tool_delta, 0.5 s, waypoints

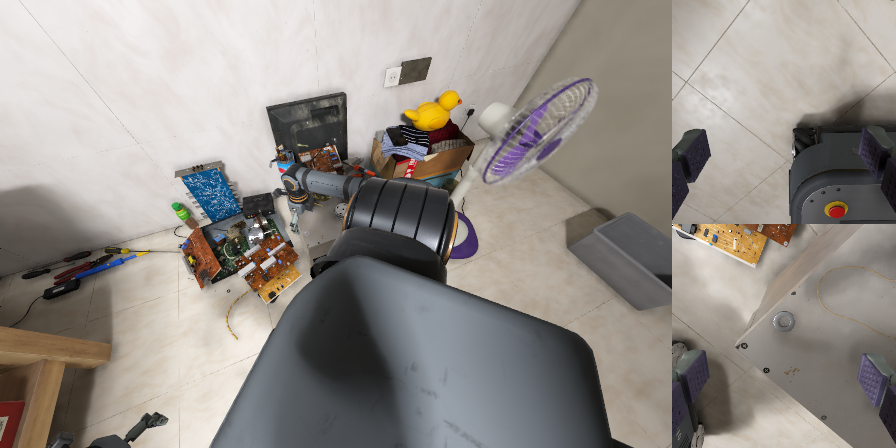R -122 700 502, 0 100 0, 39 0 92, 106. L -426 695 -129, 0 100 0, 39 0 92, 106. Camera 788, 0 82 57, 100 0 0

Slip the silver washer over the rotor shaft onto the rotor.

R500500559500500500454 L500500500
